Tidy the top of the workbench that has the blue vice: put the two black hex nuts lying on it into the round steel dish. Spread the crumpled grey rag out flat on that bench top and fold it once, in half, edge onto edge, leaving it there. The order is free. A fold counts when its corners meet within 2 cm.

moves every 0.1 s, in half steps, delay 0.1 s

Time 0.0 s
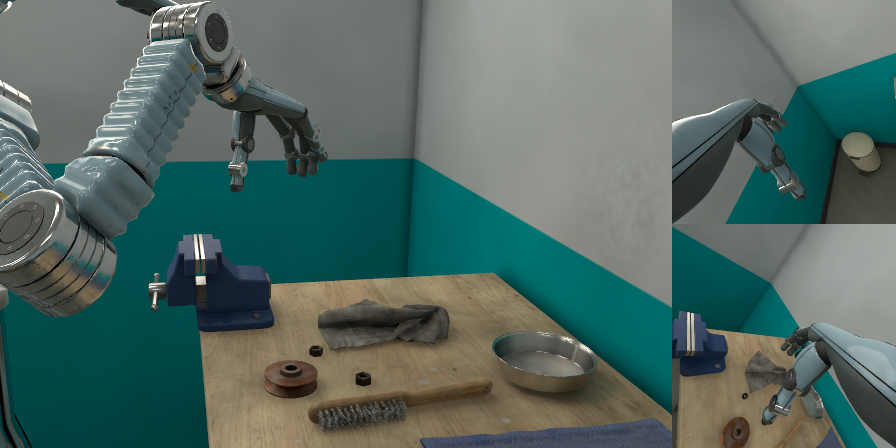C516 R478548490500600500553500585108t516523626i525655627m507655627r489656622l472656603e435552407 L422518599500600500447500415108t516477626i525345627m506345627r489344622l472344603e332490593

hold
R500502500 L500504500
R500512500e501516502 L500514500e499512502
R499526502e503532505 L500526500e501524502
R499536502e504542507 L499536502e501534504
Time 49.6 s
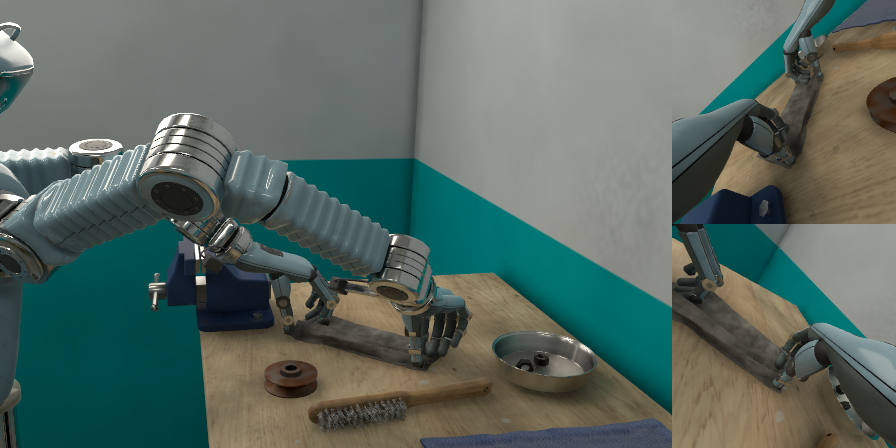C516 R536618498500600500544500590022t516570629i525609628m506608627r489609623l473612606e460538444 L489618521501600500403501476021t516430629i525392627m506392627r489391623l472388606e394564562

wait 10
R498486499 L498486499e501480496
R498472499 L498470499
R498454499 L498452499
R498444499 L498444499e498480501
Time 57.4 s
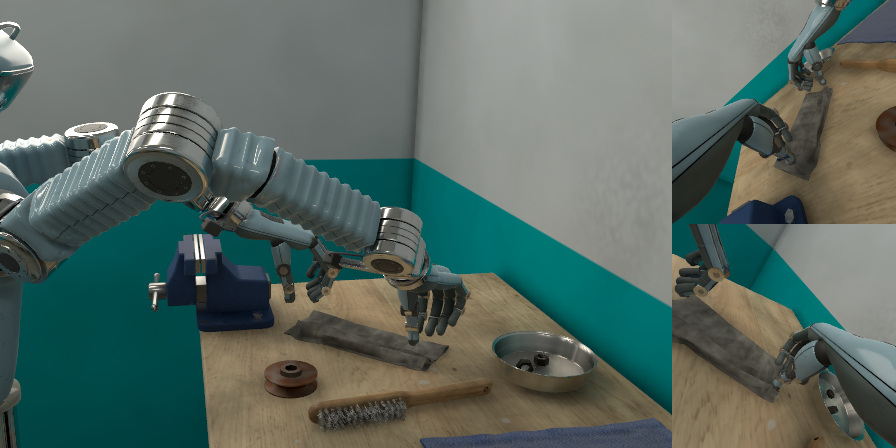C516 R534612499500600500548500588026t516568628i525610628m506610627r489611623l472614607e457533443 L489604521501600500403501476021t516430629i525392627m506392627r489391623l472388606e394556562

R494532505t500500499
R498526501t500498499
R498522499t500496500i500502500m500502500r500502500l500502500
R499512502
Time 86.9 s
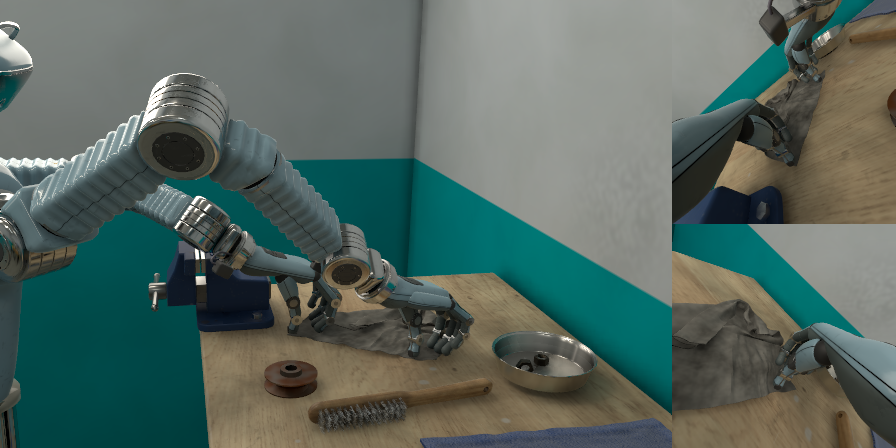C516 R538619506503600502585496553025t516569626i525610627m507610627r489610623l473613606e458528452 L490619524503600501406503466025t516432626i525390627m506390627r489389623l472387606e395569560

Rt500500502i500495500m500495500r500495500l500495500 Lt500498502i500505500m500505500r500505500l500505500
Rt500503500 Lt500495500
Rt500504500i500495500m500495500r500495500 L500506500t500495499m500505500r500505500l500505500
Rt500505499i500495500m500495500r500495500l500495500 Lt501496499i500505500m500505500r500505500l500505500
Ri500495500m500495500r500495500l500495500 Lm500505500r500505500l500505500
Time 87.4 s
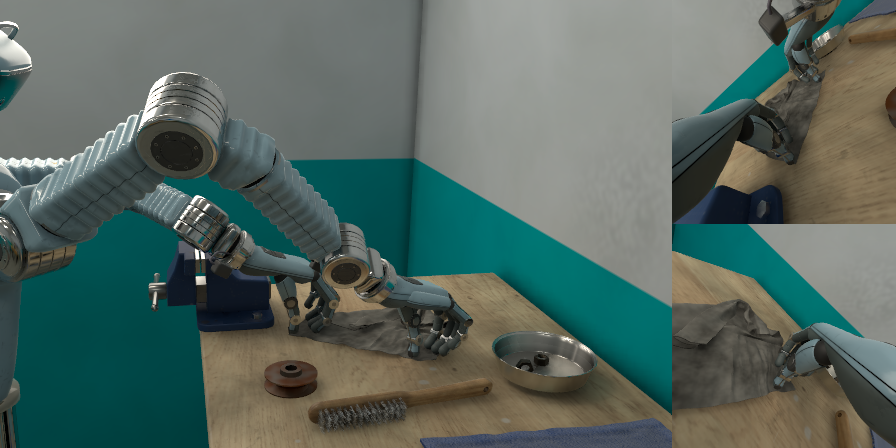C516 R538619506503600502585496553019t516570627i525606627m507605627r489605623l472608606e458528452 L490619523503600501406503466017t516429627i525395627m506395627r489394623l472392606e395569560

Ri500495500m500495500r500495500l500495500 Li500504501m500505500r500505500l500505500
Rt500504499i500495500m500495500r500495499l500495500 Li500504500m500505500r500505500l500505500
Rt500505500i500495500m500495500r500495499l500495500 Lt500499499i500505500m500505500r500505500l500505500
Ri500494500m500495500r500495500l500495500 Lt500494499i500505500m500505500r500505500l500505500
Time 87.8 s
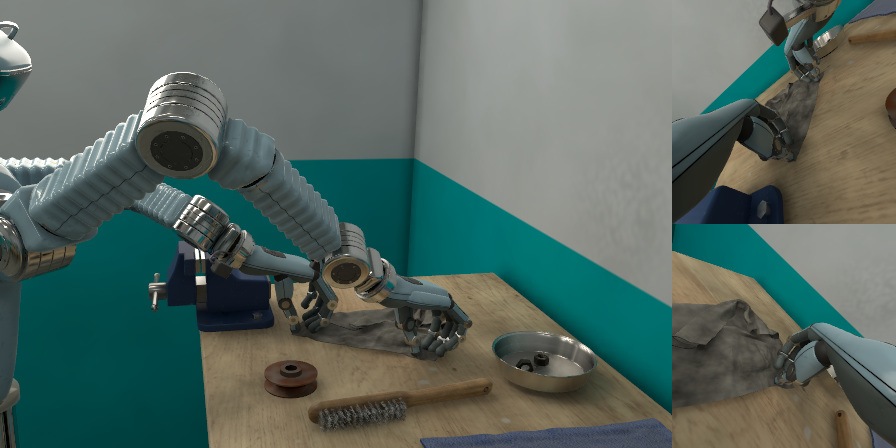C516 R538619506503600502585496553006t516576626i525599627m507599627r489599622l472601607e458528452 L490619523502600501406503466009t516426627i525400627m506402627r489401623l472398606e395569560

R500506500t500501500i500494500m500495500r500495500l500495500 Li500505500m500505500r500505500l501506500
Ri500494500m500495500r500495500l500495500 Li500505500m500505500r500505500l501506500
Rt501505498i499495500m500495500r500495500l500495500 Lt500496500i500505500m500505500r500505500
Lt500496499i500505500
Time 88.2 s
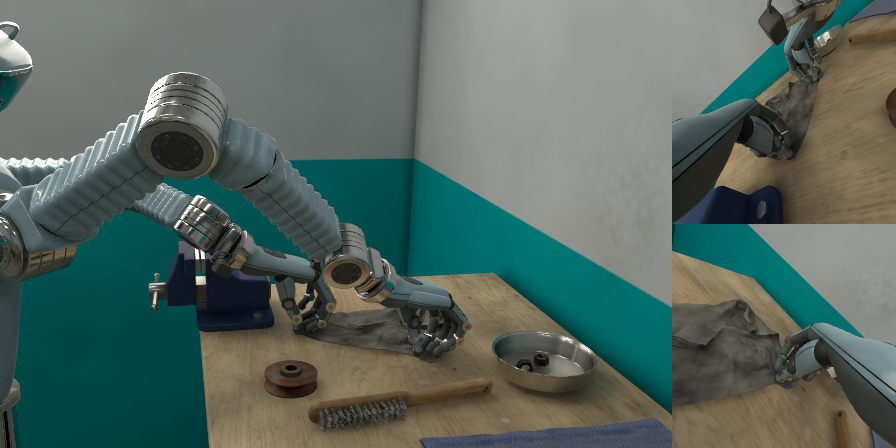C516 R538619506503600502585496553000t516578626i525592627m507593627r489592622l472595607e458528452 L490619524502600501406503466000t516421626i525406627m506408627r489407623l473405606e395569560

Lt500496499l500501500
Rt500503499 Lt500495499
Rt501508498i499495499m499496499
Rt501513495i498492497m499495498
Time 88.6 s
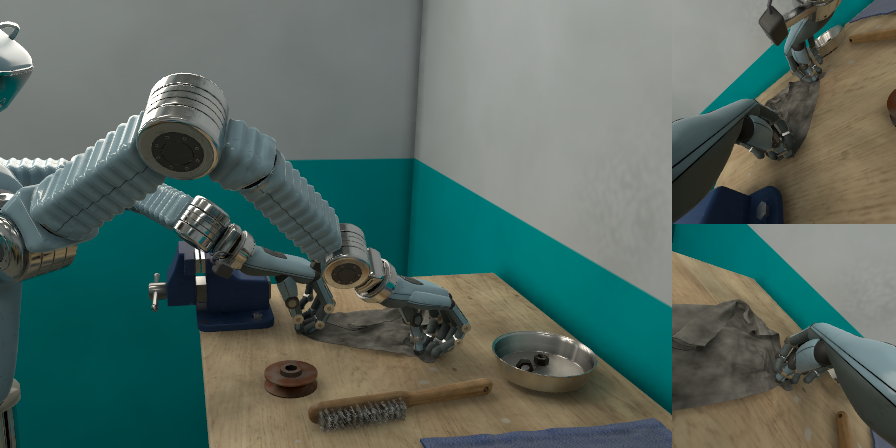C516 R538619506503600502585496553000t516580626i525591627m507592627r489590622l472593607e458528452 L490619524503600501406503466000t516419626i525410627m506409627r489410623l473407606e395569560

R500506500t502517494i497490497m499493498 Lt501492497i499504499m500502499
Rt502516493 Lt501487495i498507497m500504498
Lt502485494i498508497m500505498
hold
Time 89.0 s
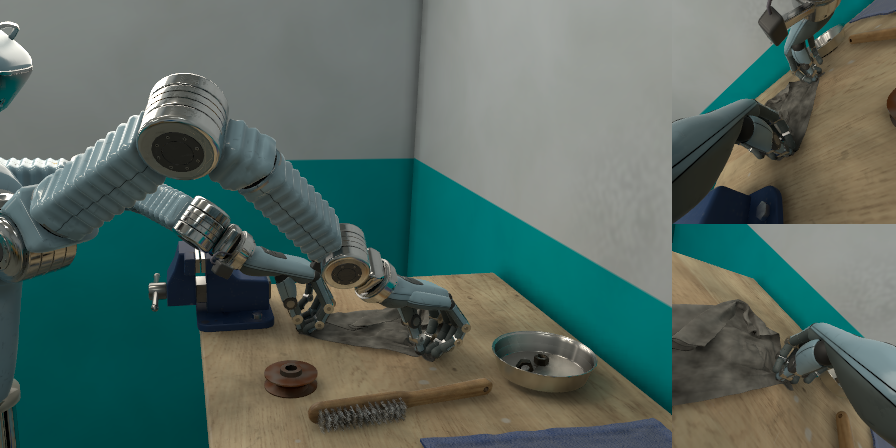C516 R538619506503600502585496553000t516582625i524591628m507592628r489590622l472593607e458528452 L490619524503600501406503466000t516416625i525410627m507409627r489410623l473407606e395569560

Lt502486493i497509497m499506498
Lt502486493i497508497
hold
hold
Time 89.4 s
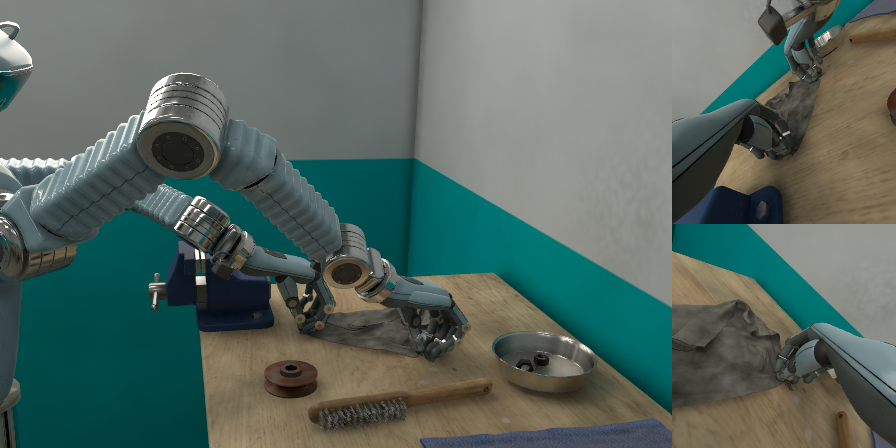C516 R538619506503600502585496553000t516583625i524591628m507592628r489590622l472593607e458528452 L490619524503600501406503466000t516414624i525410627m507409627r489410623l473407606e395569560

Lt502487494
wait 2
R498492499499500504500 L500490500499500502500
R498474499496500505500 L502474501499500504500
R495448496496500505500 L501450498499504504500e500460500
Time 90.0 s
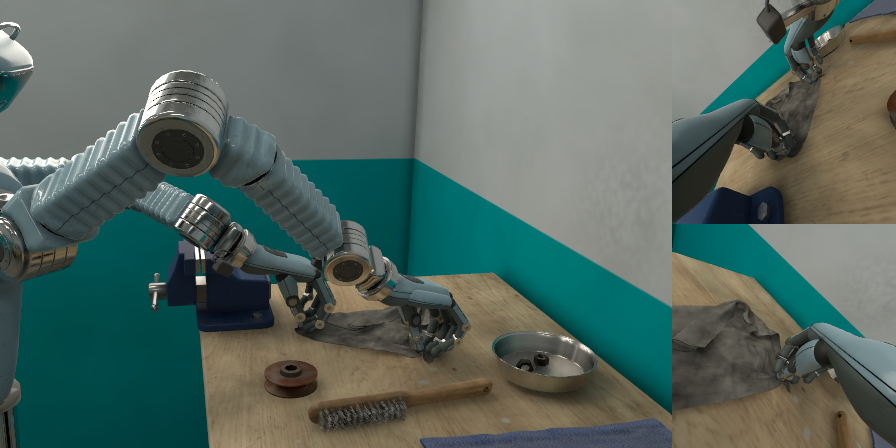C516 R538618506501600501585498553000t516583625i524591628m507592628r489590622l472593607e458527452 L491618524502600501406502466000t516414624i526410627m507409627r489410623l473407606e395569560

R489432488 L498432493499512502500
R485438481499500502500 L495436490501520498500e490454518
R484454476 L495454490501524498500t501502501i499497500m500498500r500496500l500497500e487456521
R489470480500500500500 L496472493501520498500l500496500e489466517
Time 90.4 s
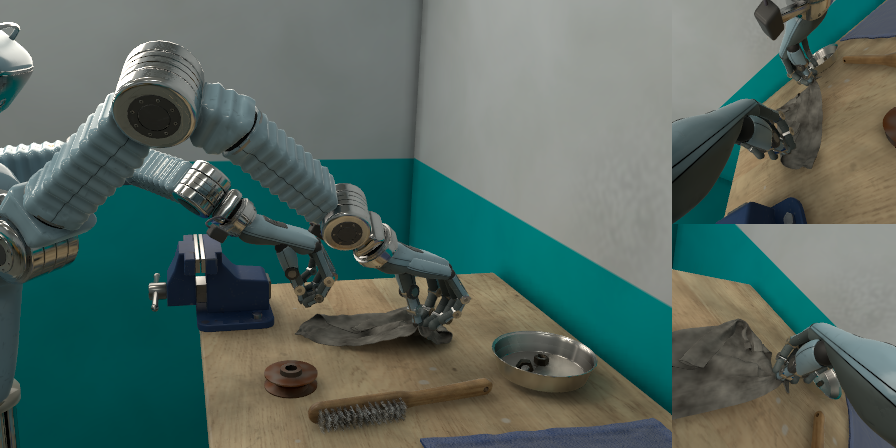C516 R536605503499600500585501553000t516583625i524591628m507592628r489590622l472593607e451519453 L490605522501600501403501477000t516414624i526410627m507408627r489410623l473407606e394560562

R494482486501500498500 L497482495501512498500e490476512
R494492492 L497490497501506498500t501497499i499502499m500501499
Lt501495498i499503499m500502499
Lt500498499i500502499m500501499
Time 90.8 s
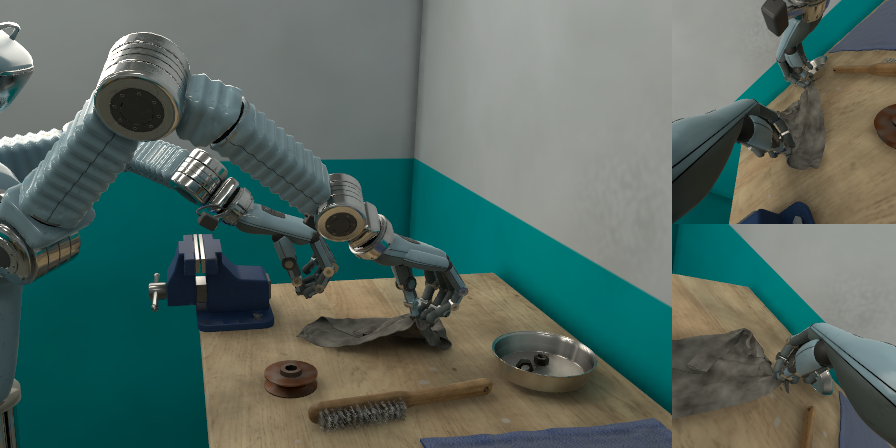C516 R535602500500600500585500553000t516583625i524591628m507592628r489590622l472593607e447517451 L490602521503600501401503485000t516415625i525407627m507407627r489406623l473403606e393554564

Lt500501500i500501500
Lt500500499
hold
R499500502 L498502499
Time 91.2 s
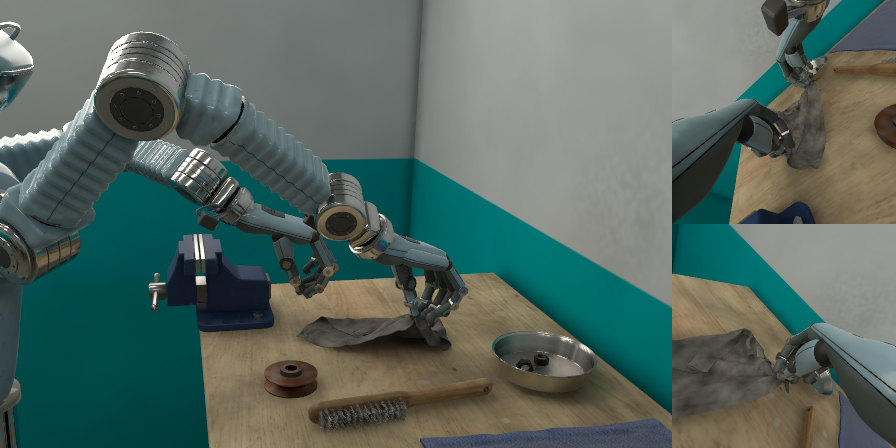C516 R535602500500600500585500553000t516583625i524591628m507592628r489590622l472593607e447517451 L490602521503600501401503485000t516416624i525407627m507407627r489406623l473403606e392554564

hold
Lm500500501
hold
Lt500507502i500499500
Lt500512503i500501500
R498500499 L502504499499502502500t500512503i500499500m500498500r500498500l500498500
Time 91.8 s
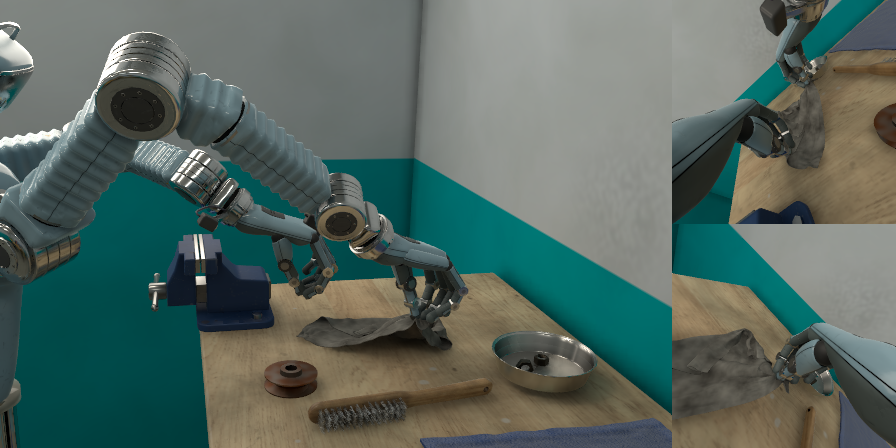C516 R535602500500600500585500553000t516583625i524591628m507592628r489590622l472593607e447517451 L490602521503600501401503485000t516417624i525407627m507407628r489406623l473403606e393554564

R498504499 L505510497500504500500t500509503i500491500m500490500r500490500l499491501e501498496
R498510499 L507514496498506499500t500509501i501482500m500482500r500484500l500487501e501500498
R498512499 L507514496498506499500t500510500i500481500m500481500l500487501
R498512499 L507516498500506500500r500487500l501487499
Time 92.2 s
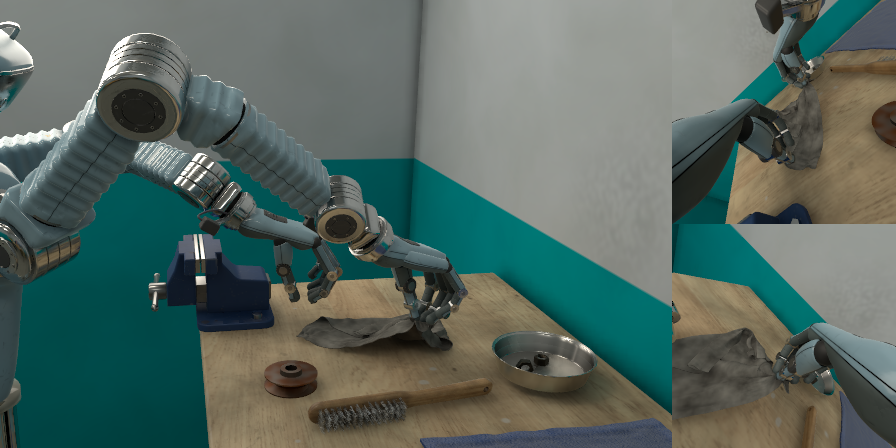C516 R535604500500600500585500553000t516583625i524591628m507592628r489590622l472593607e448517450 L491605520502600500401502488021t516432628i526394628m507394628r489394623l472393607e393555563

R498512499 L509516498500506500500t500503500r500493500l500491499e502524501
R498512499 L509516497500506500500t500502500
R498512499 L507516496501506498500t500499500
R499510498 L507516496501506498500t500502499
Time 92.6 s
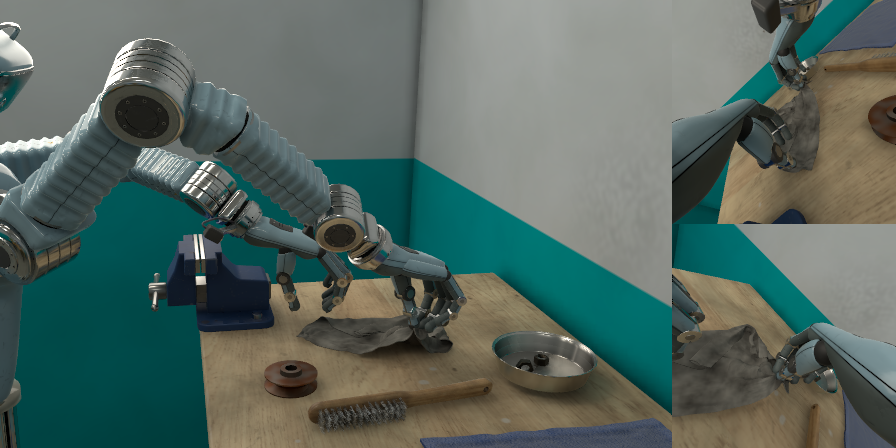C516 R534606500500600500585500553000t516583625i524591628m507592628r489590622l472593607e449519450 L494608520502600500400502493037t515439630i525386628m507385628r489385623l472382606e394559563

R499510498 L507516496500506500500t501497498e503522497
R498508499 L509514497500506500500e501528498
L507514496500506500500e504528495
L505510497500506500500
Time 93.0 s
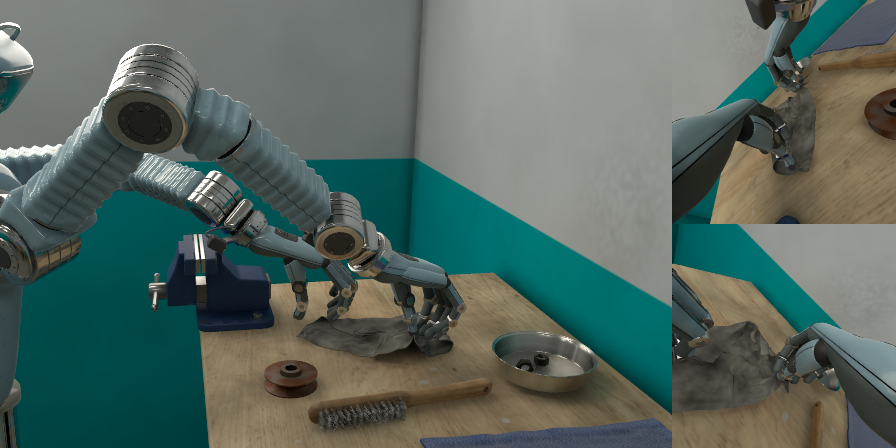C516 R534609500500600500585500553000t516583625i524591628m507592628r489590622l472593607e450520449 L496612519502600500400502498035t516437627i525386628m507385628r489385623l472382606e394564562

hold
hold
hold
L500508500
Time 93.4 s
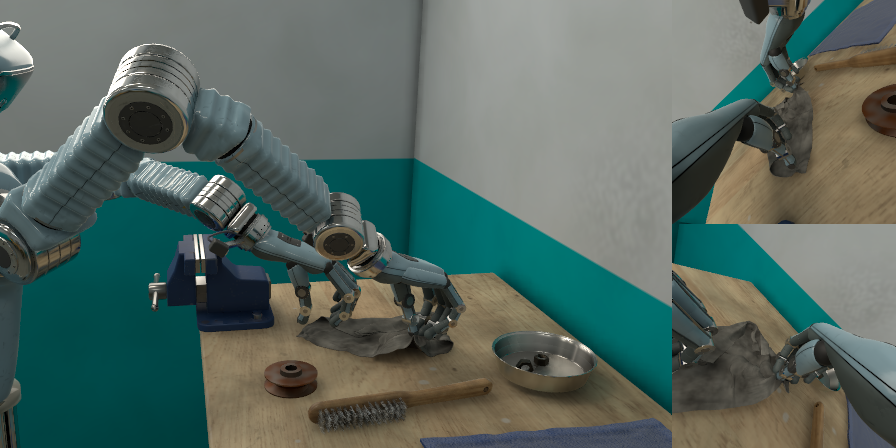C516 R534609500500600500585500553000t516583625i524591628m507592628r489590622l472593607e450520449 L496613518502600500400502500035t516437627i525386628m507385628r489385623l472382606e394565562

L500516500e501502498
L500522500e501502498
L500522500
L500520500
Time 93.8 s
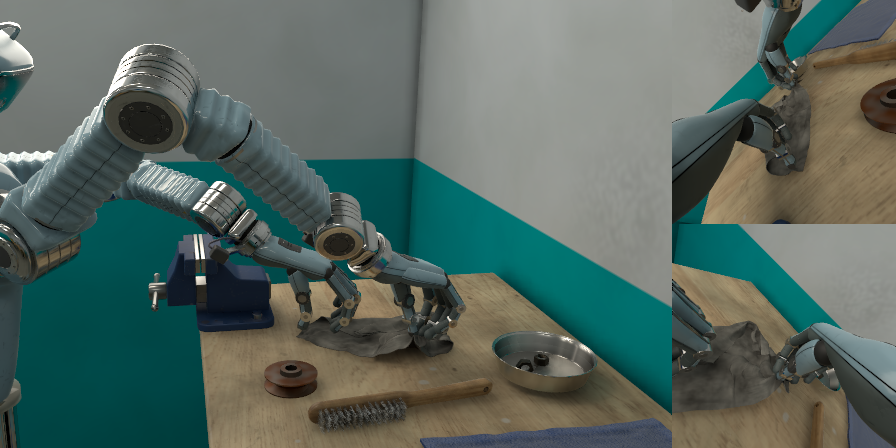C516 R534609500500600500585500553000t516583625i524591628m507592628r489590622l472593607e450520449 L496616518502600500400502500035t516437627i525386628m507385628r489385623l472382606e395565561

L501516498
L499510498
L498508499
Lt500497499i500505500m500505500r500505500l500505500
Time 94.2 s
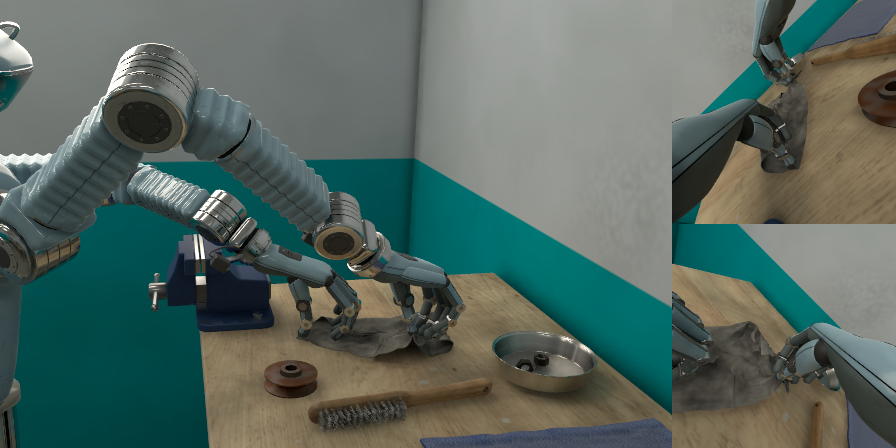C516 R534608500500600500585500553000t516583625i524591628m507592628r489590622l472593607e450520449 L497619518502600500400502500035t516437627i525386627m507385628r489385623l472382606e395567561

hold
Lt500496499i500505500m500505499r500505500l500505500
Lt500495502i500505500m500505500r500505500l500505500
Lt500495500i500505500m500505500r500505500l500505500
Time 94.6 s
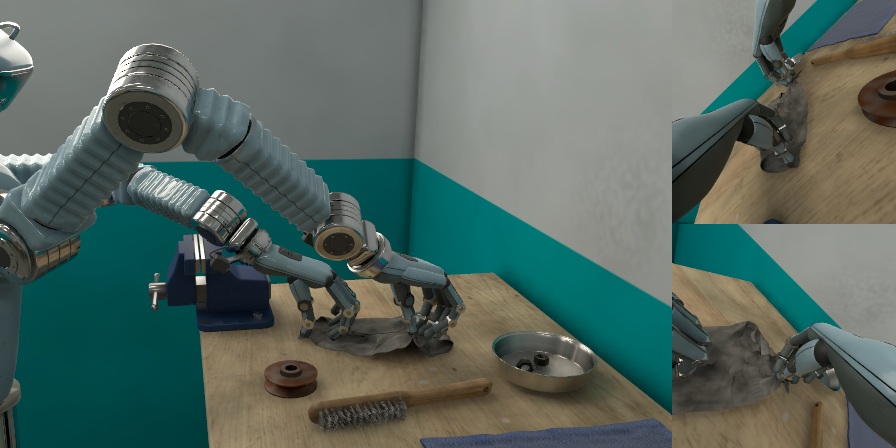C516 R534608500500600500585500553000t516583625i524591628m507592628r489590622l472593607e450520449 L497619518502600500400502500027t516433626i525390627m507390627r489390623l472387606e395567561

Lt501494499i500505500m500505500r500505500l500505500
Lt501499500i500505500m500505500r500505500l500505500
Li500505500m500505500r500505500l500505500
Lt500502501i500505500m500505500r500505500l500505500
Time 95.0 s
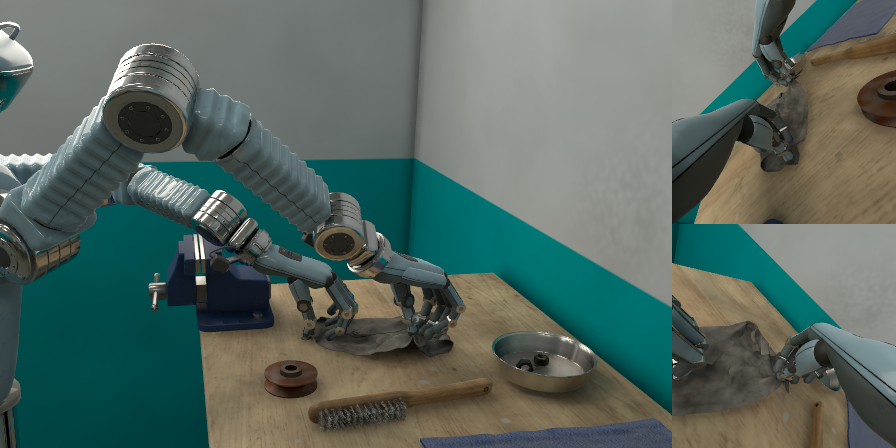C516 R534608500500600500585500553000t516583625i524591628m507592628r489590622l472593607e450520449 L497619518502600500400502500016t516429627i525396627m507396627r489396623l472394606e395567561

Li500505500m500505500r500505500l500505500
Li500505500m500505500r500505500l501506500
Li500505500m500505500r500505500l501506500
Li500505500m500505500r500505500l500506500
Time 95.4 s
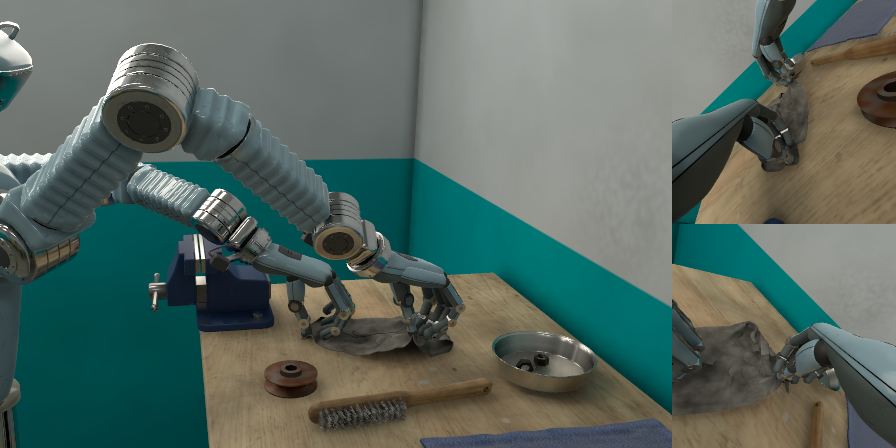C516 R534608500500600500585500553000t516583625i524591628m507592628r489590622l472593607e450520449 L496619518502600500400502500010t516430627i525403627m507403627r489403623l473402606e395567561

Li500506500m500505500r500505500l500505500
Li499506500m500505500r500505500l500504500
Lt501491499i499502500m500501500
Lt501485496i499503499m500502499
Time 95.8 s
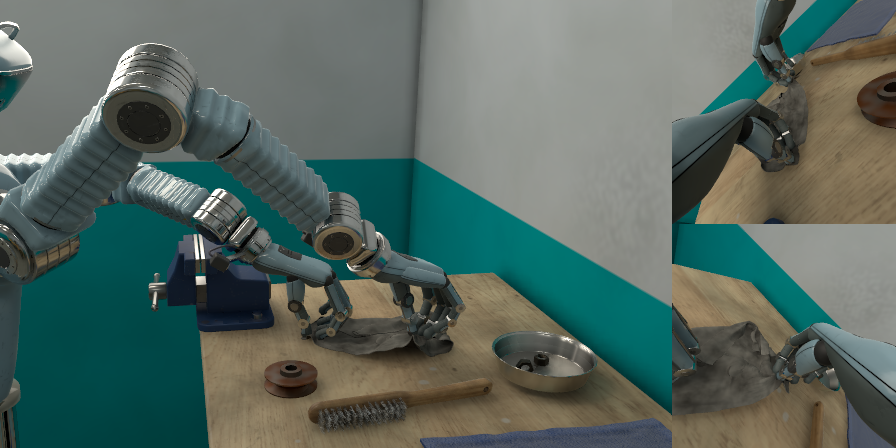C516 R534608500500600500585500553000t516583625i524591628m507592628r489590622l472593607e450520449 L496619518502600500400502500005t516430628i525409627m507409627r489409623l472407607e395567561

Lt502480494i498505498m499503499
Lt501485494i498506497m499503498
hold
hold
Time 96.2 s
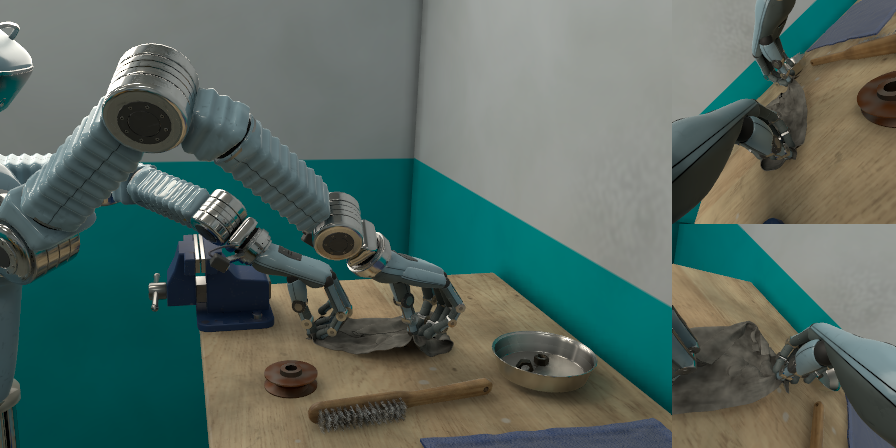C516 R534608500500600500585500553000t516583625i524591628m507592628r489590622l472593607e450520449 L496619518502600500400502500000t515421626i524407627m506408626r489410623l472407607e395567561

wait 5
R502502501
hold
hold
hold
R500498500 L498496501
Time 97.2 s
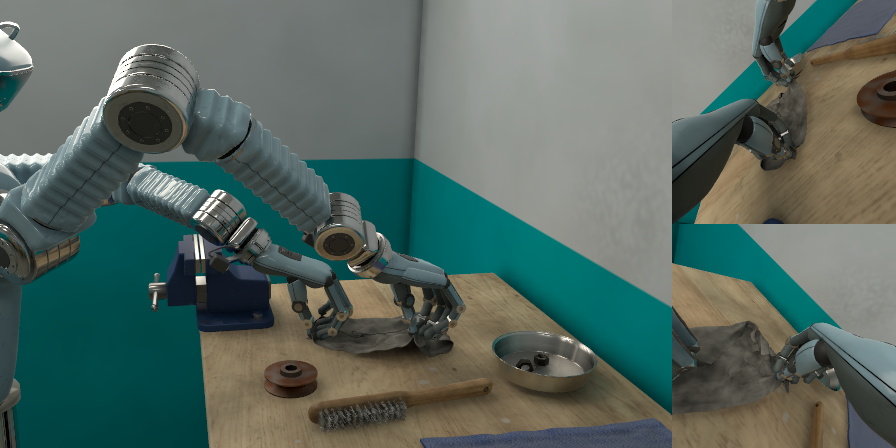C516 R534609500500600500585500553000t516583625i524591628m507592628r489590622l472593607e450520449 L496619518502600500400502500000t515421626i524407627m506408626r489410623l472407607e395567561

R499494498 L495480503499500502500e499476504
R495484494 L491456503499500502500e496446505
R492474491 L483438501e491432508
R492470485 L477432500501502498500e486430513
